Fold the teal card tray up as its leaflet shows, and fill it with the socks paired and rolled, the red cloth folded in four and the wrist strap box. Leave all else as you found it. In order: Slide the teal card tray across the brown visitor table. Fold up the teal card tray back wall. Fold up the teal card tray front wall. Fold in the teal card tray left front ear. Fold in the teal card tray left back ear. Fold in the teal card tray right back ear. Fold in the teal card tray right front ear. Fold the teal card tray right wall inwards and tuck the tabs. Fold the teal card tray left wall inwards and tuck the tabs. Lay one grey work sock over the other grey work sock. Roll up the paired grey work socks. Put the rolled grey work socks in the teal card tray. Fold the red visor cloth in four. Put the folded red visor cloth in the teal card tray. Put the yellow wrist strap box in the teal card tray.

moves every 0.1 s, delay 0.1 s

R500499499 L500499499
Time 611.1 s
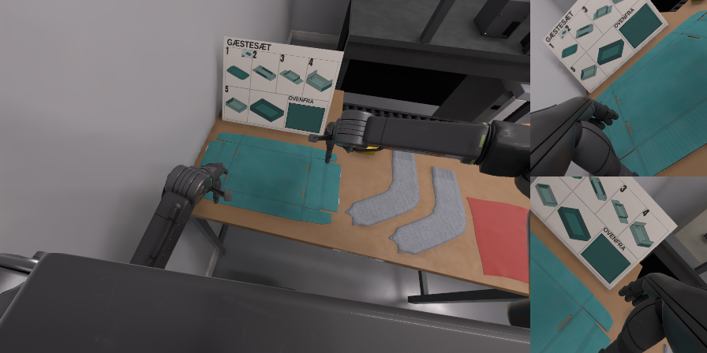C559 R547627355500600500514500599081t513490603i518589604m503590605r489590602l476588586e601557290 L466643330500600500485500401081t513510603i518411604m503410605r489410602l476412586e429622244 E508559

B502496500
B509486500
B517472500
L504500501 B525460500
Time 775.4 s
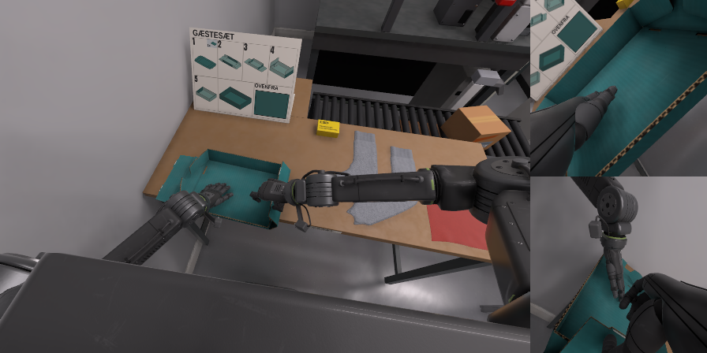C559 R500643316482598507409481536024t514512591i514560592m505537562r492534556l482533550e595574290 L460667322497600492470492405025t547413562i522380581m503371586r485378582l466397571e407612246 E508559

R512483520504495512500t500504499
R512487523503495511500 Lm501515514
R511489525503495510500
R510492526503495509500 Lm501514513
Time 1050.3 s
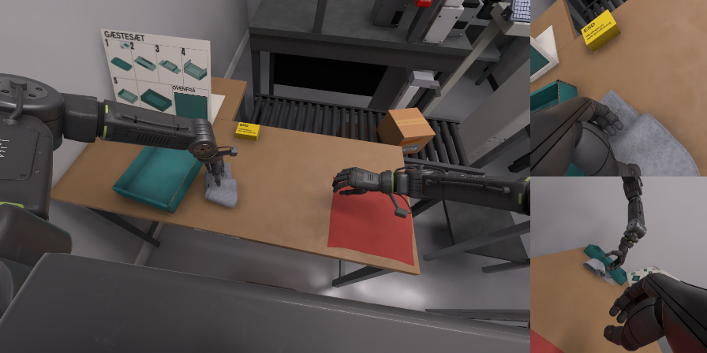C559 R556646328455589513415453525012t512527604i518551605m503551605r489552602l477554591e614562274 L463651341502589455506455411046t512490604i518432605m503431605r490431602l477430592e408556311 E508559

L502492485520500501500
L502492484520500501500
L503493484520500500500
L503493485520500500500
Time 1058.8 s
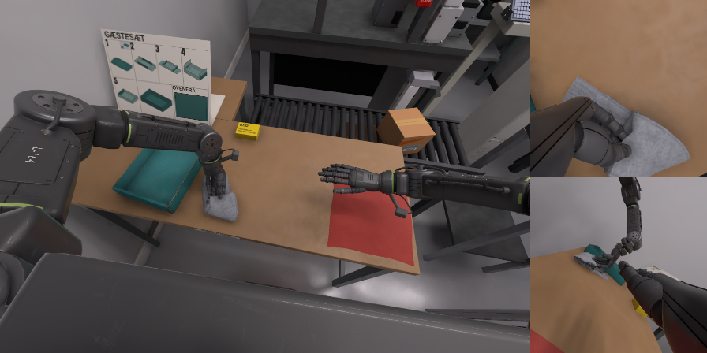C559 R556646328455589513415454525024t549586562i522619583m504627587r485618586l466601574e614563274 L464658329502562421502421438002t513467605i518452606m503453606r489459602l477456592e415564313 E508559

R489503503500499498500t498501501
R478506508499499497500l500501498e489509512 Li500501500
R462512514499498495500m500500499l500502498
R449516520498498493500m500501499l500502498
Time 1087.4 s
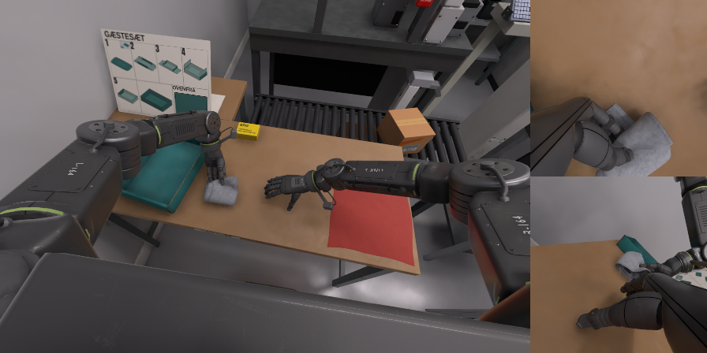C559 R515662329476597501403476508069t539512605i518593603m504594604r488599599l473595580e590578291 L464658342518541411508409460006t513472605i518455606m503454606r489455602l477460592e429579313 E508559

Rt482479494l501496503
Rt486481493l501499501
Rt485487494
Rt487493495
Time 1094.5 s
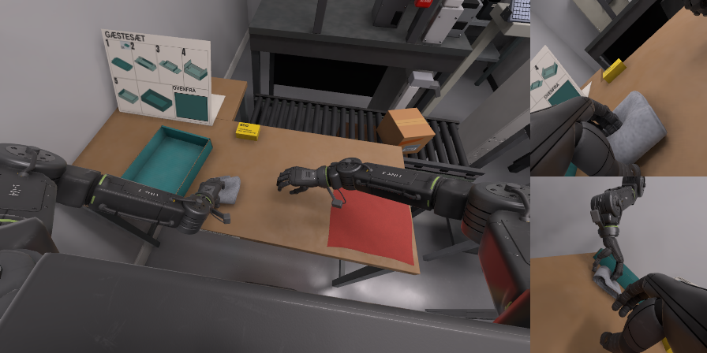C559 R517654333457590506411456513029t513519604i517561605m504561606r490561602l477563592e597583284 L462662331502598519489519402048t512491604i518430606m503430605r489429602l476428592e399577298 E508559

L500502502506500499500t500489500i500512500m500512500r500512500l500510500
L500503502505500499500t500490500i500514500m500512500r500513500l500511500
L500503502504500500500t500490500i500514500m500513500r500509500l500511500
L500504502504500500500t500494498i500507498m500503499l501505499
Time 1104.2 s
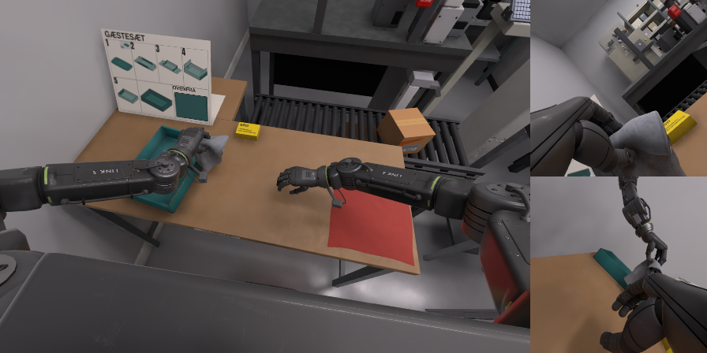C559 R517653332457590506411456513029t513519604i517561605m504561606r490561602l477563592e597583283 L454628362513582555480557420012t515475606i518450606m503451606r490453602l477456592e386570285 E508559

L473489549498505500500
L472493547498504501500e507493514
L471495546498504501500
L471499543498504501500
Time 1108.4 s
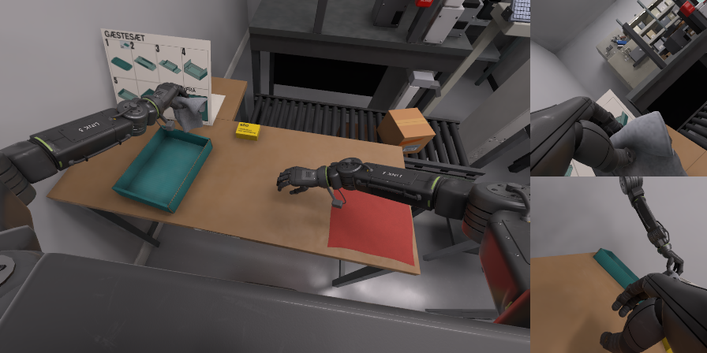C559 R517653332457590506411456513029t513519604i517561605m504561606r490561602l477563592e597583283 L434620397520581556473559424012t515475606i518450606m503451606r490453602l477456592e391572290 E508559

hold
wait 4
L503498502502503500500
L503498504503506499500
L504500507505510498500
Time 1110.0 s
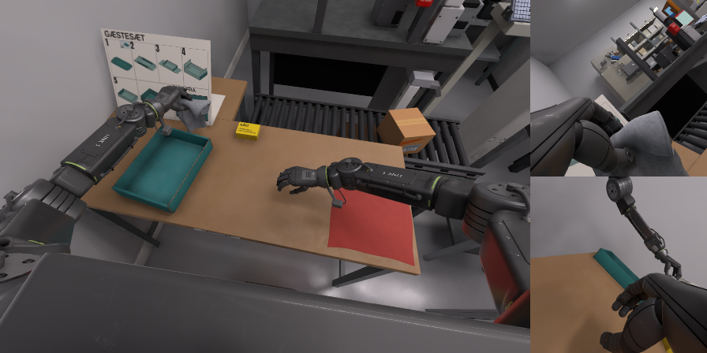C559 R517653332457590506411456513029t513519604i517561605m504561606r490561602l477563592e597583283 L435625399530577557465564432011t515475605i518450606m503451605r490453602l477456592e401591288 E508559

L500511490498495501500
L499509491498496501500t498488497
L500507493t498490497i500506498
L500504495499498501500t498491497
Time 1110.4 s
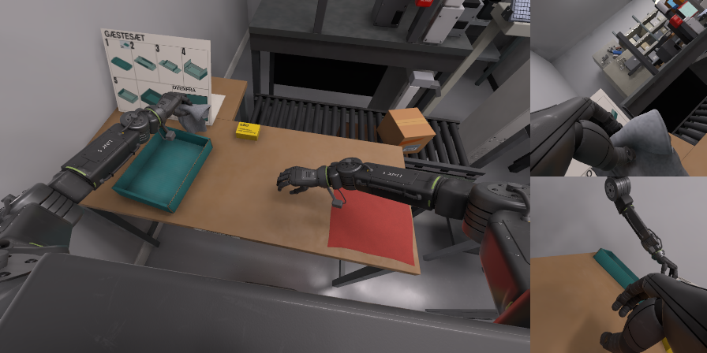C559 R517653332457590506411456513029t513519604i517561605m504561606r490561602l477563592e597583283 L434629397526578557468562429011t515474606i518450606m504451606r490453602l477456592e399591286 E508559

Lt498492498i500505499
Lt498493498m500502499
L500498499500500500500
Lt498493498
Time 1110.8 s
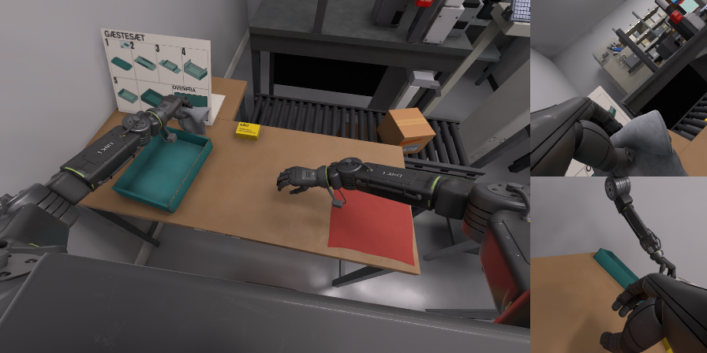C559 R517653332457590506411456513029t513519604i517561605m504561606r490561602l477563592e597583283 L434630396524579557468562428012t515475606i518450606m504451606r490453602l477456592e399590285 E508559

Li500504499
hold
Lt498493499
hold
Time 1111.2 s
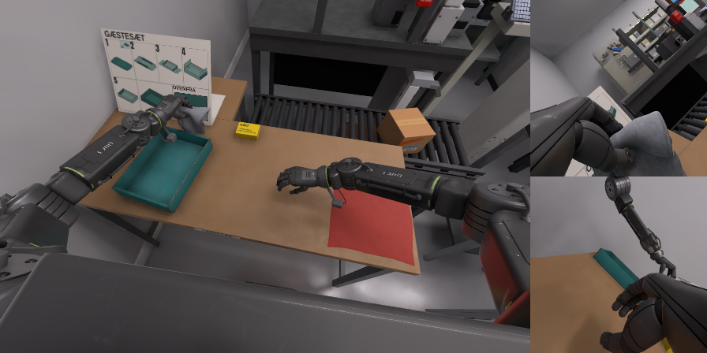C559 R517653332457590506411456513029t513519604i517561605m504561606r490561602l477563592e597583283 L434630396525579556469562428012t515475606i518450606m503451606r490453602l477456592e399590285 E508559

hold
hold
Ll500501500
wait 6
L500502496
L499505493499499500500
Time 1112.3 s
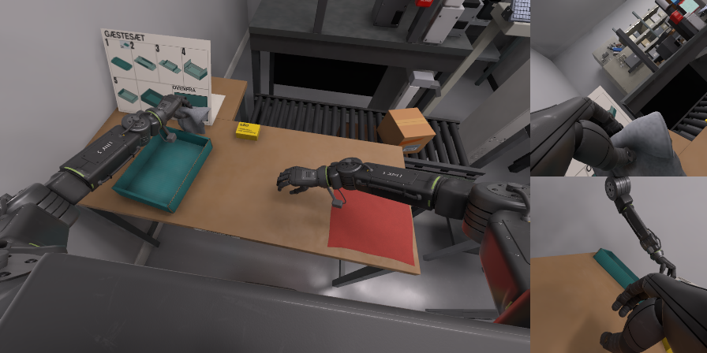C559 R517653332457590506411456513029t513519604i517561605m504561606r490561602l477563592e597583283 L434630396525579556468562428012t515475606i518450606m503451606r490453602l477457592e399590285 E508559

L498510488498498501500
L496513485497497501500
L495516482497496502500
L495517481496496501500
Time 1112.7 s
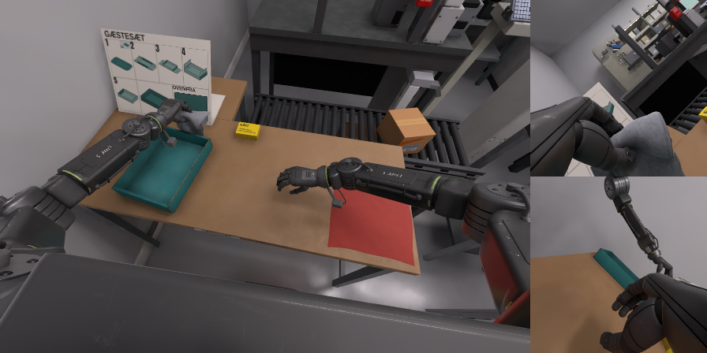C559 R517653332457590506411456513029t513519604i517561605m504561606r490561602l477563592e597583283 L433633393523580555469560426012t515475606i518450606m503451606r490453602l477457592e397590284 E508559

L494517481496497502500
L495517482496497502500
L494517482496498502500
L495517483496498501500
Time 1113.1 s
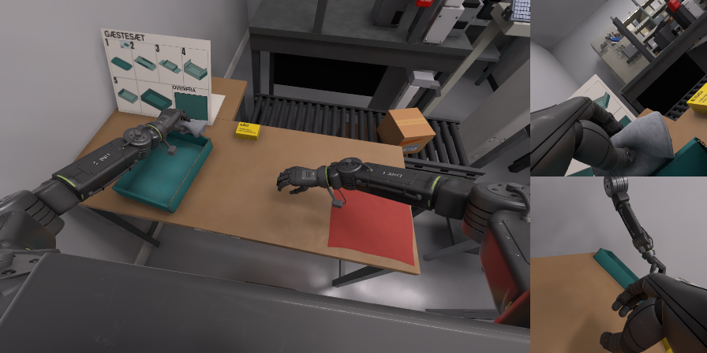C559 R517653332457590506411456513029t513519604i517561605m504561606r490561602l477563592e597583283 L431639388519583553471556423012t515475606i518450606m503451606r490453602l477457592e394589281 E508559

L495517483495499501500
L495517484495500502500
L495517484495500502500
L495517485495500502500
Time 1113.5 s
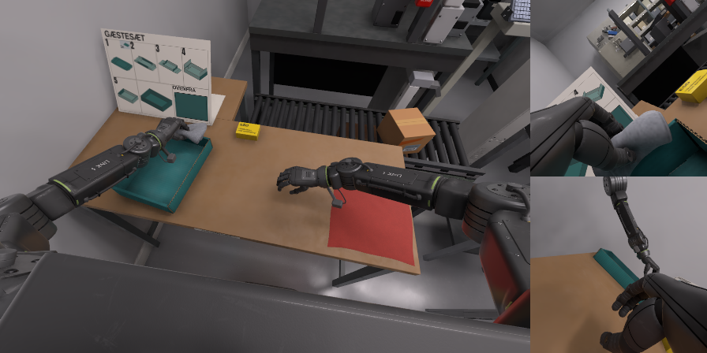C559 R517653332457590506411456513029t513519604i517561605m504561606r490561602l477563592e597583283 L430643384518585550472553420012t514475606i518450606m503451605r490453602l477457592e392588279 E508559

L496517485495500502500
L496516485496500502500
L496515485496500502500
L496514486496500501500
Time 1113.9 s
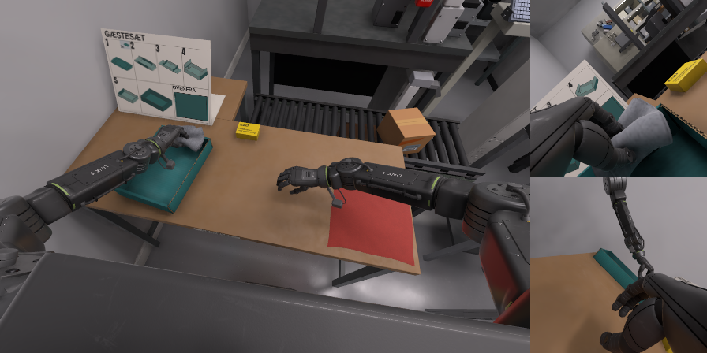C559 R517653332457590506411456513029t513519604i517561605m504561606r490561602l477563592e597583283 L428649379516588545471548417012t514475606i518450606m503451605r490453602l477457592e391588278 E508559

L496513486496500501500
L496512487496500501500
L496512487497500502500
L496511488497500502500
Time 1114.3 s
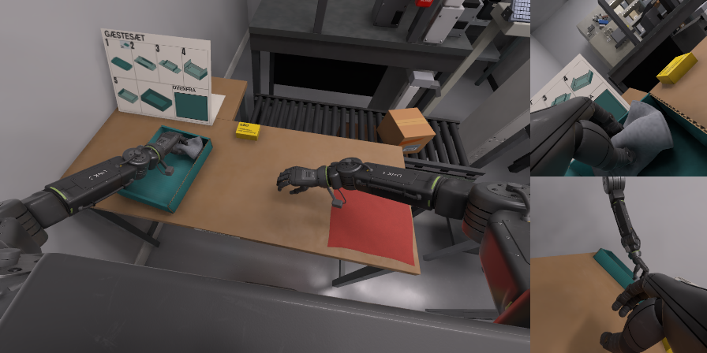C559 R517653332457590506411456513029t513519604i517561605m504561606r490561602l477563592e597583283 L426654375515590541470544415012t514475606i518450606m503451605r490453602l477457592e391588277 E508559

L497510489497500501500
L498508491
hold
L499502496499500501500
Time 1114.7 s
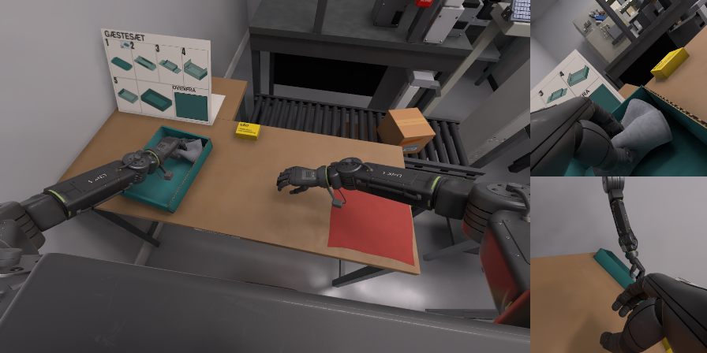C559 R517653332457590506411456513029t513519604i517561605m504561606r490561602l477563592e597583283 L425657372514591539470541414012t514475606i518450606m503451605r490453602l477457592e390587276 E508559

hold
hold
hold
hold
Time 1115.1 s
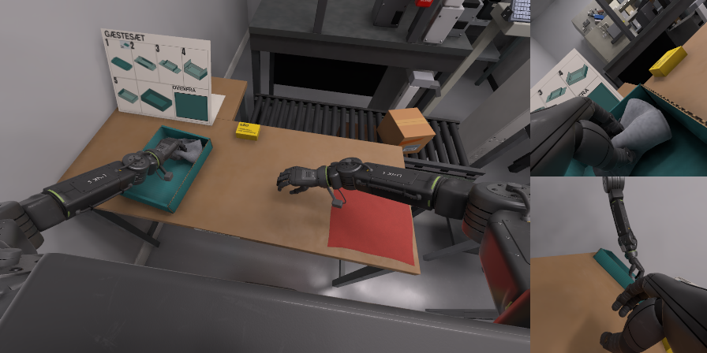C559 R517653332457590506411456513029t513519604i517561605m504561606r490561602l477563592e597583283 L425657371514591538469541414012t514475606i518450606m503451605r490453602l477457592e390587276 E508559

hold
L501501500
L501502501
L502504503
L502505504
L503505505
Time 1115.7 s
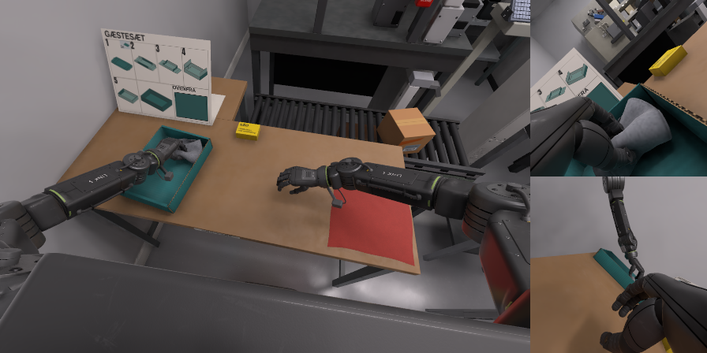C559 R517653332457590506411456513029t513519604i517561605m504561606r490561602l477563592e597583283 L425658372513591538469541414012t514475606i518450606m503451605r490453602l477457592e390588276 E508559

L503505506499500500500
L504505507498500501500m500502500
L504505507497500501500
L503504507
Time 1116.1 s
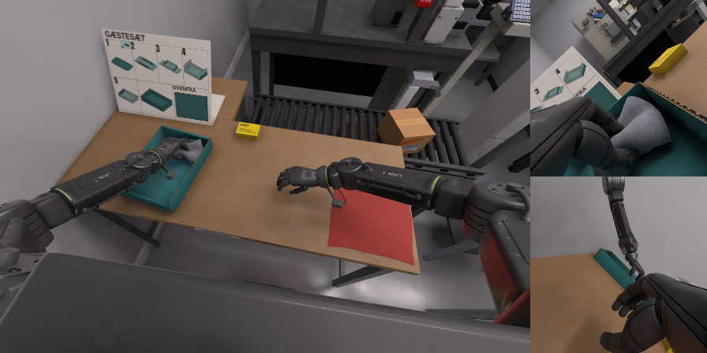C559 R517653333457590506411456513029t513519604i517561605m504561606r490561602l477563592e597583284 L426659374514592538469540414012t514475606i518451606m503451605r490454602l477457592e392589278 E508559

L502504505i500504499
hold
hold
L501503501499500500500
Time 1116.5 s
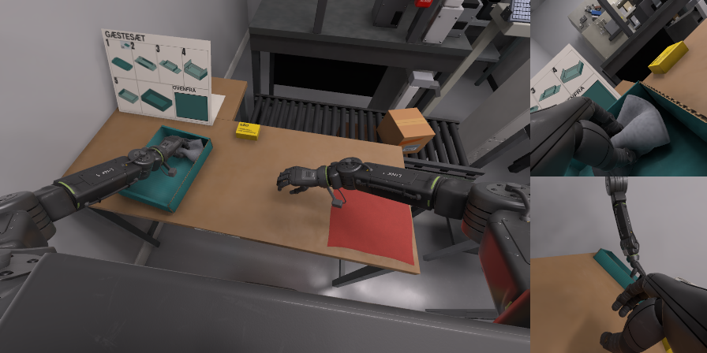C559 R517653333457590506411456513029t513519604i517561605m504561606r490561602l477563592e597583284 L426659376513592536469538413011t514475606i518451606m503452605r490454602l477457592e393587281 E508559

hold
hold
hold
hold
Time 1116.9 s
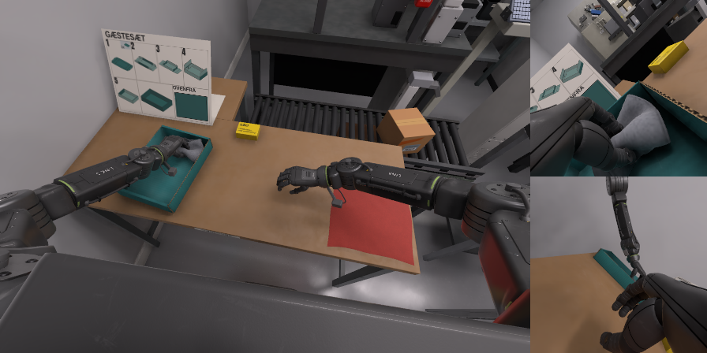C559 R517653333457590506411456513029t513519604i517561605m504561606r490561602l477563592e597583284 L426659376513593536469538413011t514475606i518451606m503452605r490454602l477457592e393587282 E508559

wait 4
L501501500
L502499500t499496498i500499499m500498500r500496500l499495501
L502498500498500501500t499504499i500491500m500490500r500491500l498488502
L502497500497500501500t499509499i500485500m500487500r500483500l499480501
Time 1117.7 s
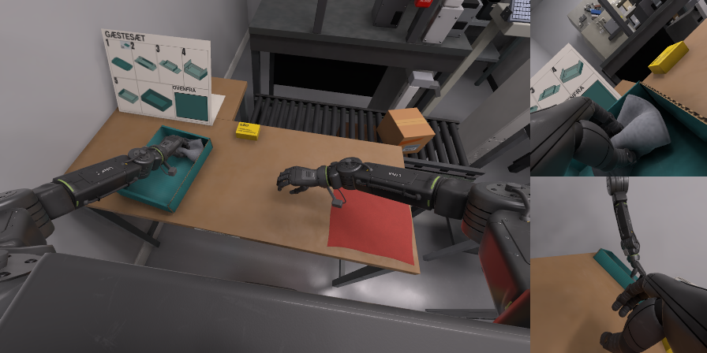C559 R517653333457590506411456513029t513519604i517561605m504561606r490561602l477563592e597583284 L426659376513593536469538413012t514476606i518451606m503451605r490453602l477457592e392586282 E508559

L501497499496500501500t499510499i499486500m500485500l501482499
L500496498495500502500t499509499i499488499m500489500r500489500
L500496498495500502500t499506499i499493499m500495500l501493499
L499495498495500502500t500501500i500498500m500499500r500498500
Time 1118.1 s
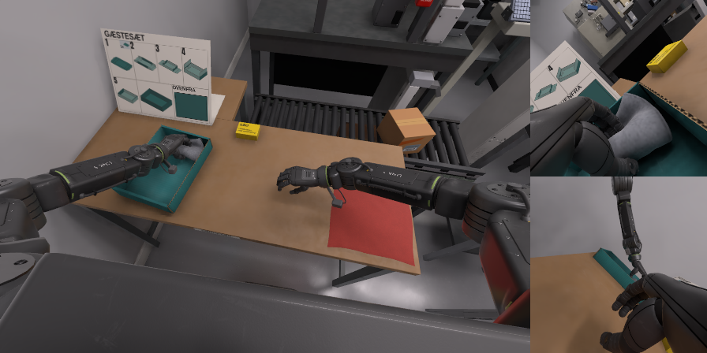C559 R517653332457590506411456513029t513519604i517561605m504561606r490561602l477563592e597583283 L427659375512594532469534411037t513485605i517436606m503436605r490437602l476436592e392582284 E508559

L499496498495500502500t500499500i500502500m500501500l500498500
L499496498495500502500
L500496498495500502500
L500495498495500502500
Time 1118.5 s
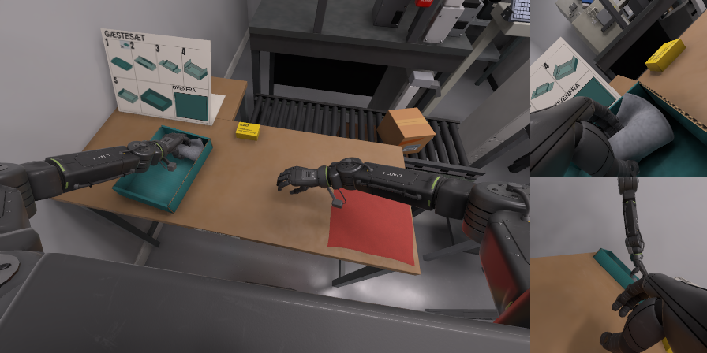C559 R517653332457590506411456513029t513519604i517561605m504561606r490561602l477563592e597583283 L427658375510596527468529410039t513487604i517435605m503435605r490435602l477433592e391576288 E508559

L501492498494501502500
L500488498494500502500
L500485499494500502500
L499483498494500502500
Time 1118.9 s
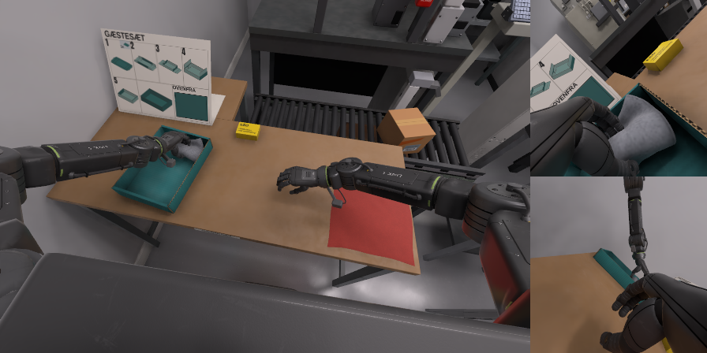C559 R517653332457590506411456513029t513519604i517561605m504561606r490561602l477563592e597583283 L427656374508597522467524408039t513486604i517435605m503435605r490435602l477433592e392570292 E508559

L499480497495500502500
L498477495
L498475494
L497475492
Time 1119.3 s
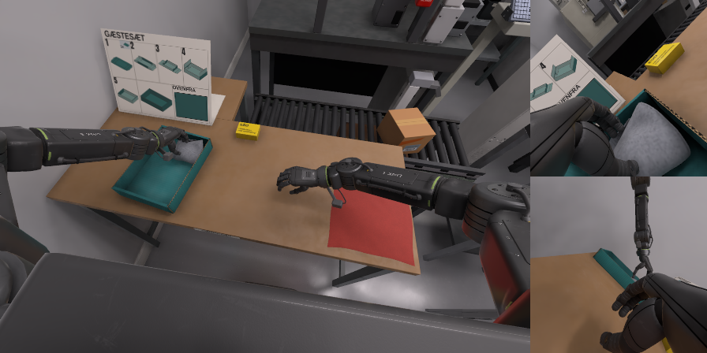C559 R517653332457590506411456513029t513519604i517561605m504561606r490561602l477563592e597583283 L426650374506598517467518407039t513486604i517435605m503435605r490435602l477433592e391561296 E508559

L498476491
L497478489
L497479488
L497480487
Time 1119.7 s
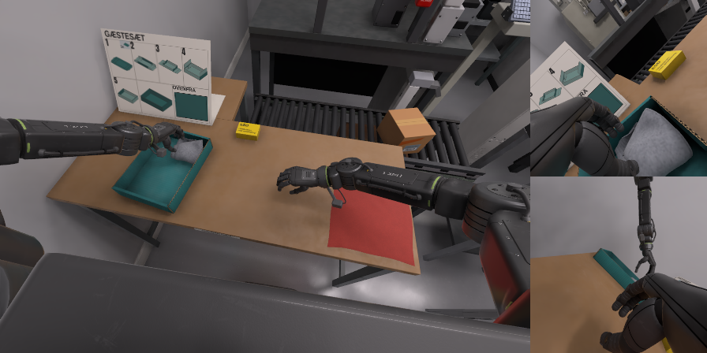C559 R517653332457590506411456513029t513519604i517561605m504561606r490561602l477563592e597583283 L425643371506598517467518407039t513486604i517435605m503435605r490435602l477433592e389554294 E508559

L497485490
hold
hold
hold
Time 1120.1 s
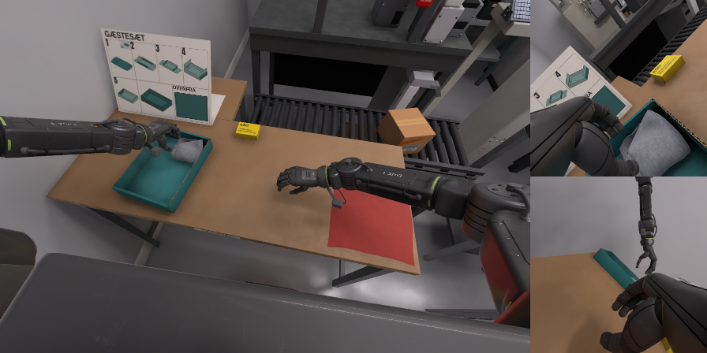C559 R517653332457590506411456513029t513519604i517561605m504561606r490561602l477563592e597583283 L424639369506598517467518407039t513486604i517435605m503435605r490435602l477433592e387549292 E508559

hold
E498500
E483496
E455490
E420481
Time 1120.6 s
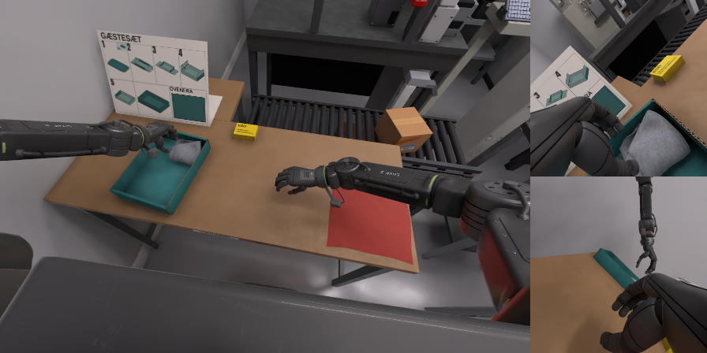C559 R514653333457590505411456511029t513519604i517561605m504561606r490561602l477563592e596583286 L420639366506598516470517406039t513486604i517435605m503435605r490435602l477433592e385549288 E507558

E388474
E365469
E356467
E362469
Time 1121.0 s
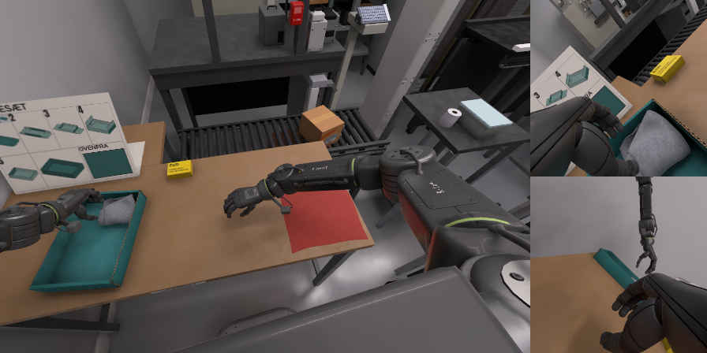C553 R470655327459590486415456471029t513519604i517561605m504561606r490561602l477563592e564584321 L371640317498598517514517402039t513486604i517435605m503435605r490435602l477433592e373551231 E481553

E384473
E417481
hold
hold
